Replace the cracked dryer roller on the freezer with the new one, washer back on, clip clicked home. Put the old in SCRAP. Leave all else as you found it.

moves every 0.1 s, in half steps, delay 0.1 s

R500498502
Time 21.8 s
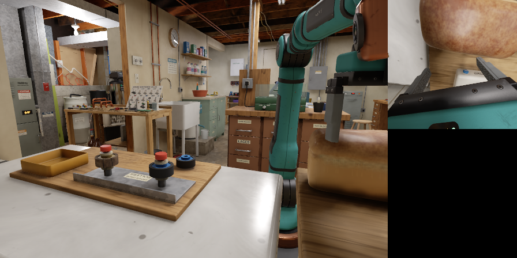C511 R571523335500600500600500497110

R493498507500502500500
R481498517500504500500
R457498532500506500500
R431498552500510500500
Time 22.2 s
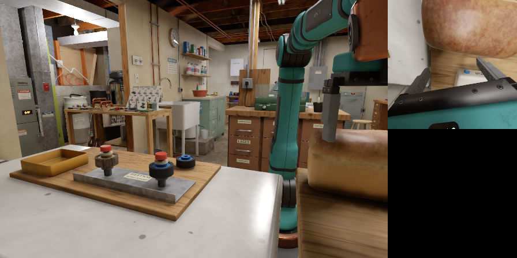C511 R569523337500600500600500495110

R408498568500514500500
R391498579500518500500
R382500585500520500500
R377500586500520502500
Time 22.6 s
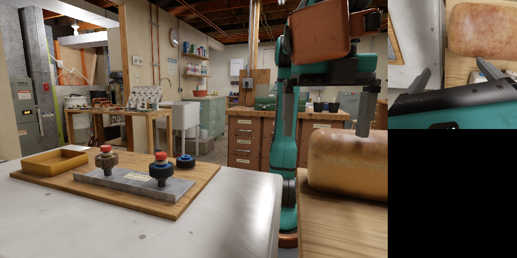C511 R556523346501600500599499488110

R377500588500520502500
R377500588500520502500
R377500588500518502500
R377498588502518502500
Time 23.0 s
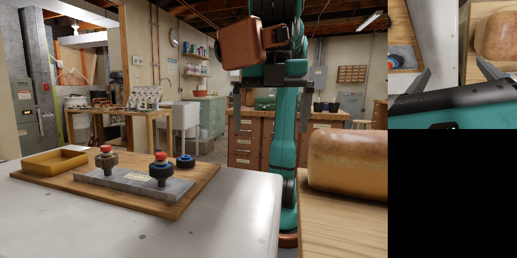C511 R534523361501600499597499476110

R377500588502518502500
R379500587502520502500
R386500582502518502500
R401500573500516502500
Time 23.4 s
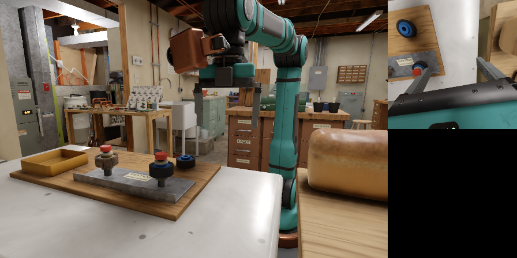C511 R515524374501600500594499466110

R424500555502512502500
R452500536
R476498520
hold
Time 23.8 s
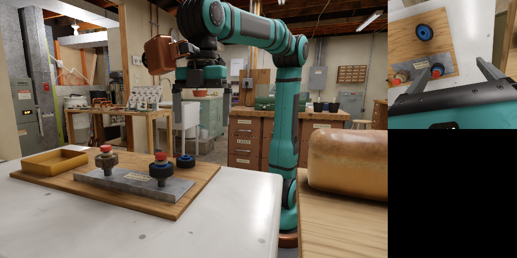C511 R506524381500600500592500461110

R499498504500500500500
R502498502
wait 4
R504496503
R503494505
hold
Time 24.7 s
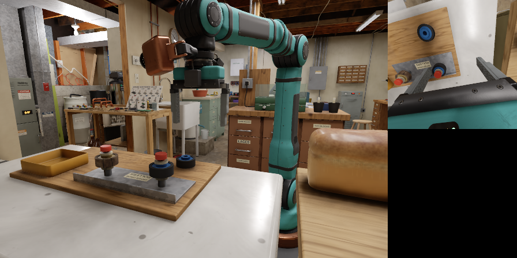C511 R505524382500600500592500461110

hold
hold
R500498502500500500460
R489500504500500500460
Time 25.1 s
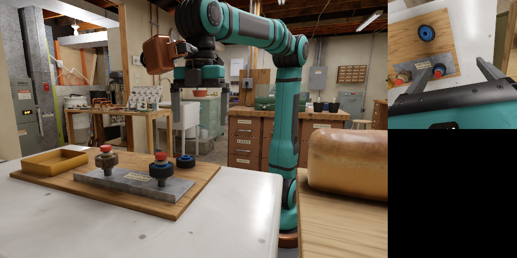C511 R505524382500600500592500461110

R472504507500500500460
R443508511500500500463
R416510514
R393512518
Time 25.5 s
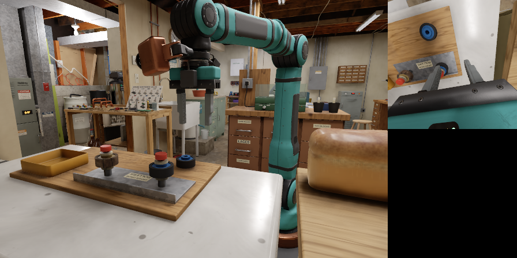C511 R501525383500600500592500461045

R378514521
R372516522
R369518524
R369518524500502502500
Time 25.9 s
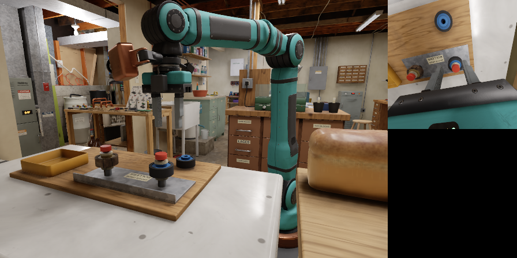C511 R481527386501600500592499461046

R369520524
R369518524
R373518523
R386516521
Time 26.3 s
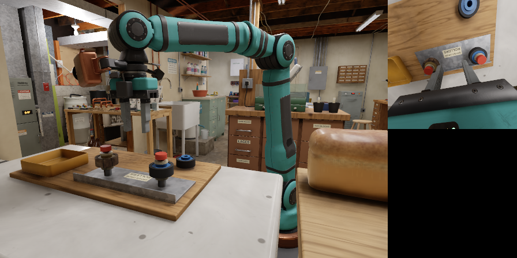C511 R460531389501600500592499460046

R403516518
R432514513
R460512509
R483506505
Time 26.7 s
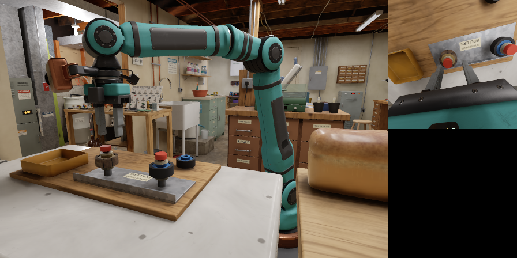C511 R446533391501600500592499460046

R495504503
hold
hold
hold
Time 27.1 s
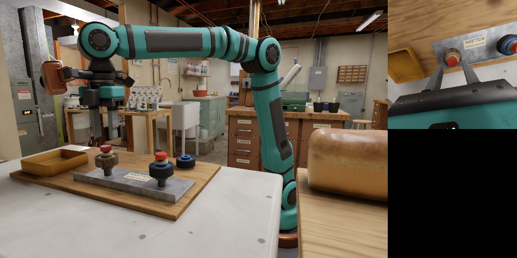C511 R444535392500600500592500460046

hold
R502506500
R500514498
R500526498
R502534500
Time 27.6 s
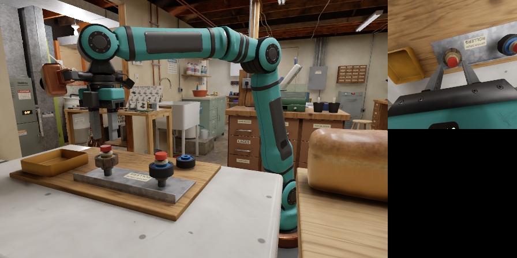C511 R444536391500600500592500460046

R502536502
R502534502
R502524502
R502516500
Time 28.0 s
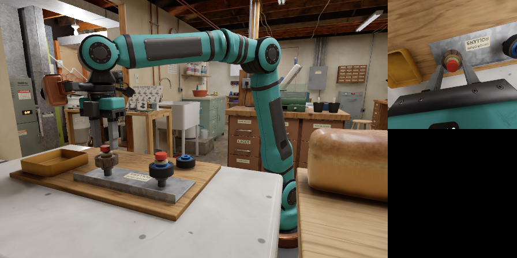C511 R443542391500600500592500460046

hold
hold
hold
R502498502500500500460
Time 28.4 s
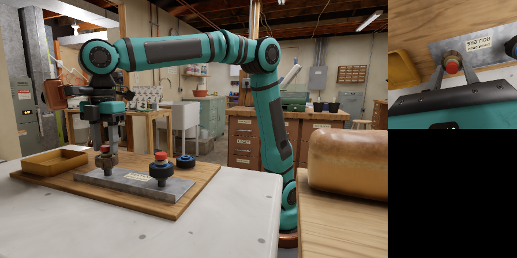C511 R443544391500600500592500460046

R502498502500500500460
R502498502500500500464
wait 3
R502492502
R502486502
R502478502
R504470503
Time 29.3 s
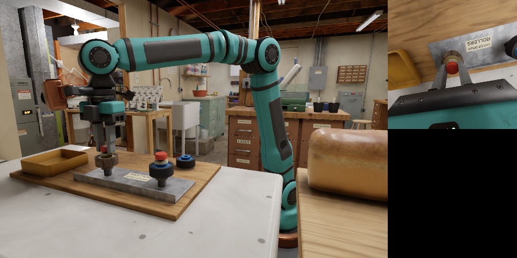C511 R443544391500600500592500460027

R504464503
R502474502
hold
hold
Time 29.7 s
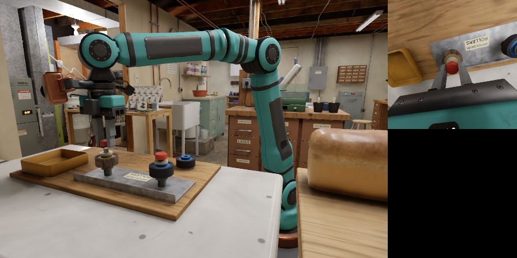C511 R444540391500600500592500460027

hold
hold
R514492501
R531490498
R558500497
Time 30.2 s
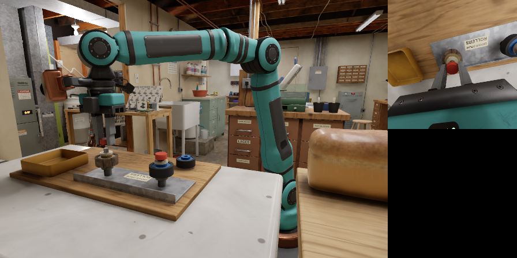C511 R444539391500600500592500460027

R578516495
R593544493
R597568492
R585586492
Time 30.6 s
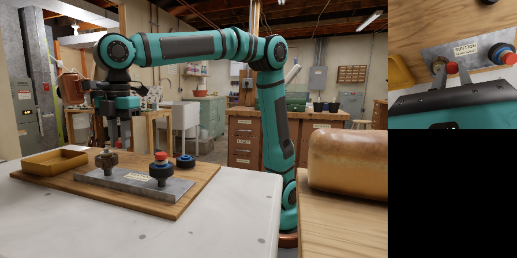C511 R457544390500600500592500461027

R566592494
R541578498
R520560500
R508538502
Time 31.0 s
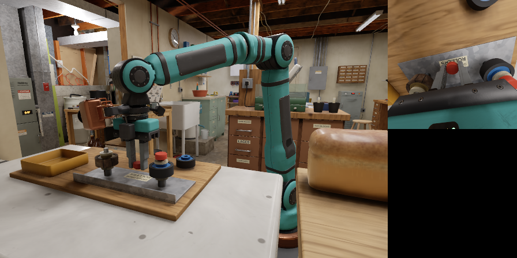C511 R465557389500600500592500460027

R504522501
hold
R502502502
hold
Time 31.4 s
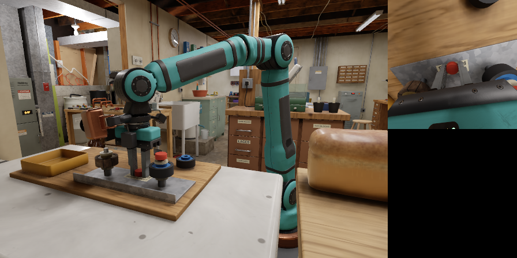C511 R466560389500600500592500460027

hold
hold
R502498502500500500517
hold
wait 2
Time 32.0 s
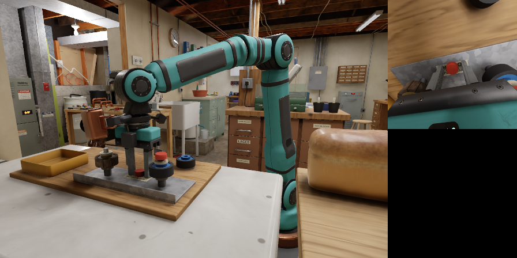C511 R466560389500600500592500460044

R502492500
R500470502
R493442503
R479416504
R460402507
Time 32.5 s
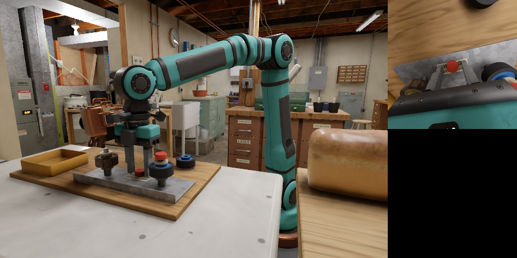C511 R465557389500600500592500460044

R437404508
R423414510
R415434510
R418452511
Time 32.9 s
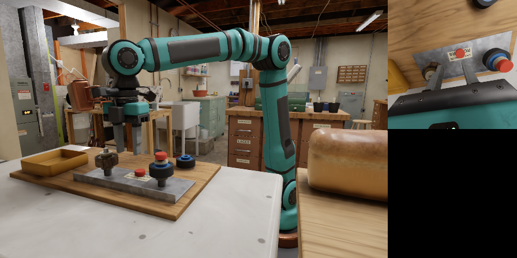C511 R456541390500600500592500460044

R431472509
R449486509
R471498505
R487504504
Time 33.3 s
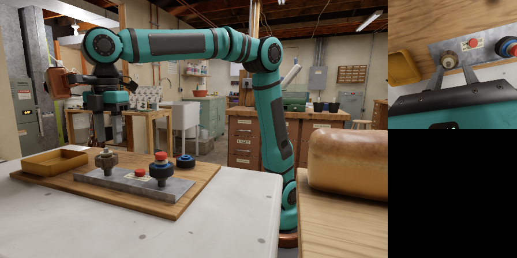C511 R445537391501600500592500460044

R497506504
R502504502
R502502502
hold
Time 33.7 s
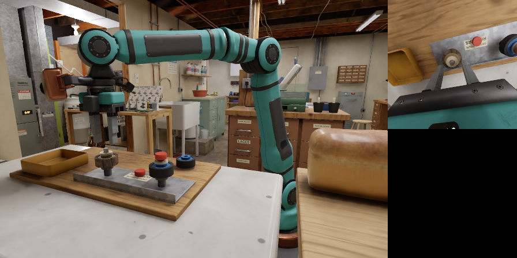C511 R444538391500600500592500460044

hold
hold
hold
R502508502
R502518502
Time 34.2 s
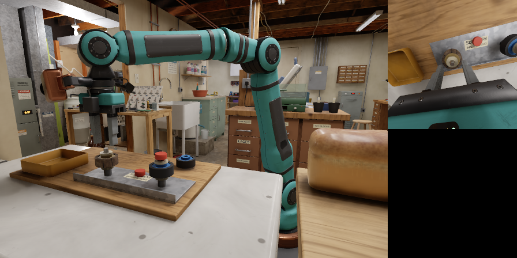C511 R444539391500600500592500460044

R502530502
R502532502
R502526502
R502516500
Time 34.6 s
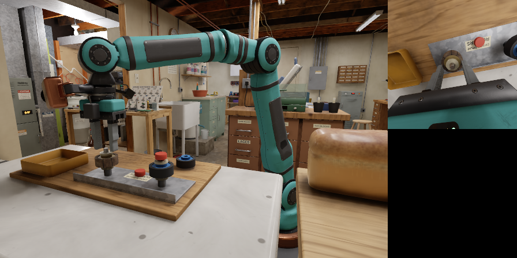C511 R443544391500600500592500460044

hold
hold
hold
R504498503500500500460
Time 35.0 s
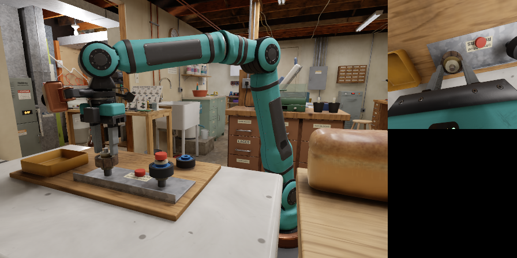C511 R444545391500600500592500460044

R502498502500500500460
R502498502500500500462
hold
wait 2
R502468502
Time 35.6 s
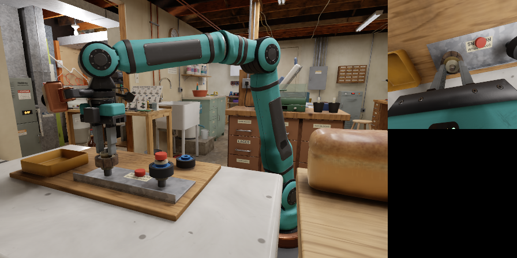C511 R444545391500600500592500460030

R504444503
R506436499
R513452494
R532482482
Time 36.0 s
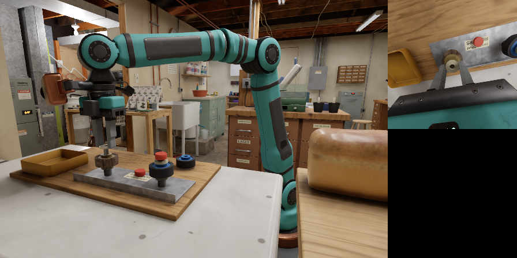C511 R444538391500600500592500460030

R553510465
R575542451
R586570443
R579592448
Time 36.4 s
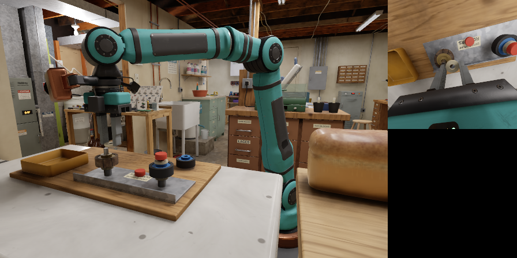C511 R450539387500600500592500460030

R563600459
R539588475
R520568490
R509540498
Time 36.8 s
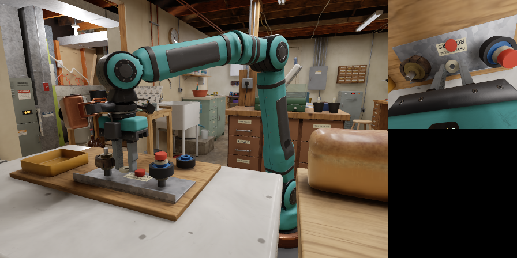C511 R460554379500600501592500461030

R504522501
hold
hold
hold
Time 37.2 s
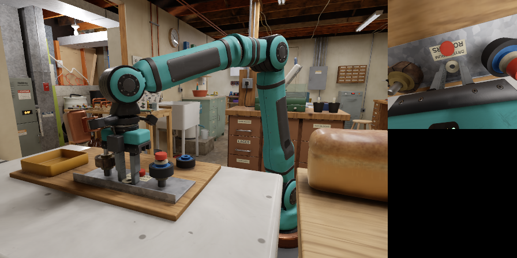C511 R461560379500600500592500460030

hold
R502498502500500500515
hold
hold
hold
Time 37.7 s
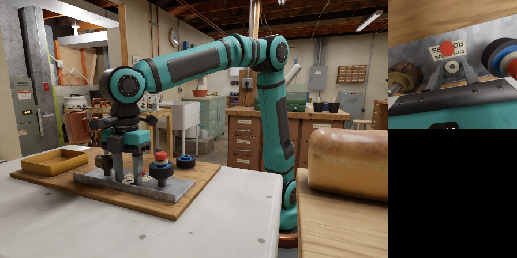C511 R461560379500600500592500460045

R502484500
R502464500
R502438500
R502418502
R492408509
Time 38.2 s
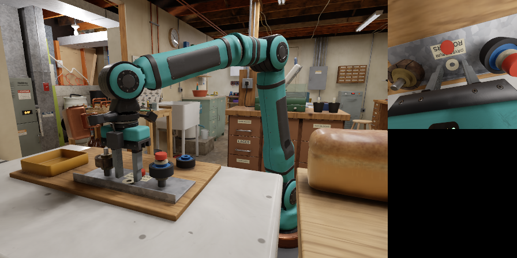C511 R461555379500600500592500460045

R476408520
R450418537
R424434557
R414456565500500500532
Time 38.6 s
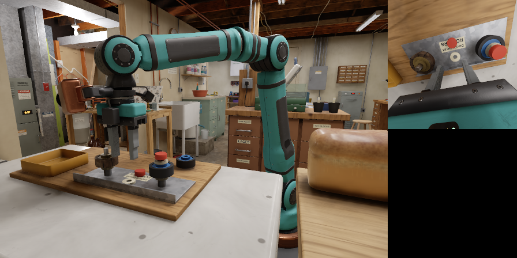C511 R457541382500600500592500460045

R419476560
R440494546
R466504526
R487510514
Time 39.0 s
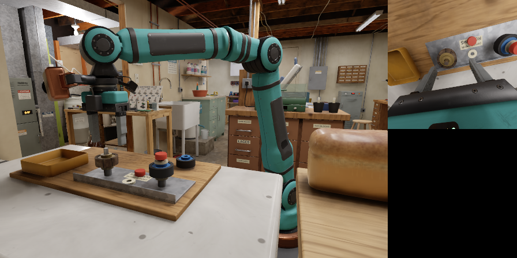C511 R445538390501600500592499460077

R497508506
hold
R502500502
hold
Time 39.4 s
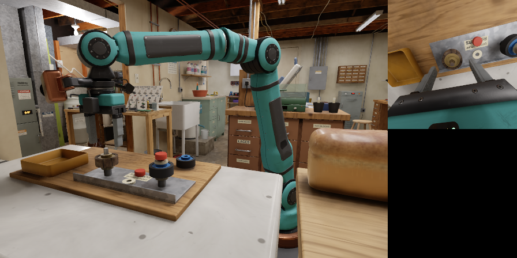C511 R444539391500600500592500460077

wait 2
R502508500
R502518500
R502536500
R502546502
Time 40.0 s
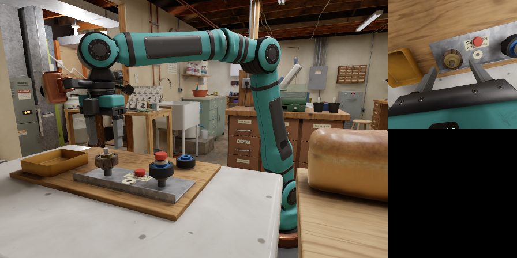C511 R444540391500600500592500460077

R502548502
R502544502
R502530502
R502518502
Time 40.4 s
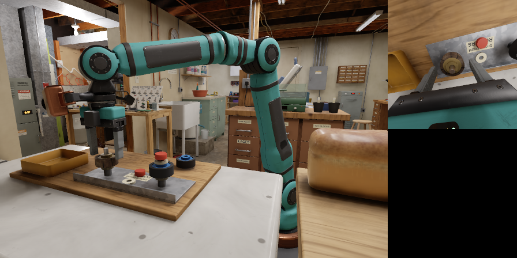C511 R443549391500600500592500460077

R504508503
hold
hold
R502498500500500502460
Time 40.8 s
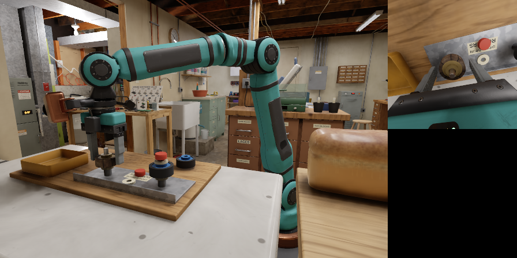C511 R444551391500600500592500460077

R502498500500500502460
R502498500500500500460
R502496502500500500460
R502496502500500500490
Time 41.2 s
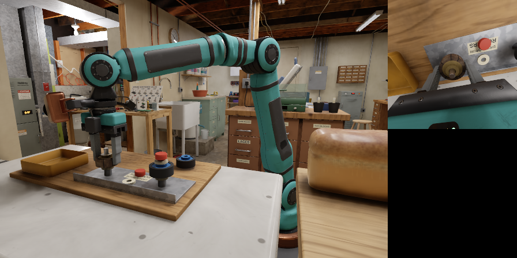C511 R444551391500600500592500460057

R502496502500500500490
R502496502498500500490
hold
hold
hold
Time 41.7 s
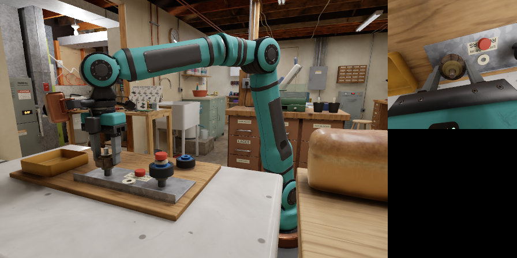C511 R444551391500600500592500460057

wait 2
R502468500
R502436500
R502398502
R501380504
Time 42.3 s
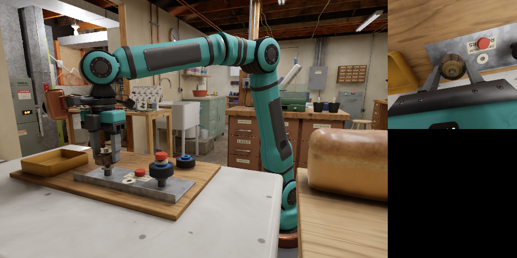C511 R444546391500600500592500460057

R488388508
R471410515
R442446526
R416476537
